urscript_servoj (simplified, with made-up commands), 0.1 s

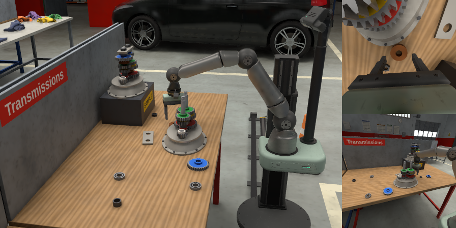R joints 87 28 4 81 -2 71 -103, 98 -559 63, 0 0 -100, 36 -93 0, 72. Torso joints 317. Camera 1920 -252 863, -91 -16 -39, -17 99 -2
servoj([1.5204, 0.4818, 0.0768, 1.4198, -0.0369, 1.2406, -1.8054])
rq_move(87)
set_torso([0.317])

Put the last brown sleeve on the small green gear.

servoj([1.5208, 0.4831, 0.0761, 1.4286, -0.0363, 1.2303, -1.8050])
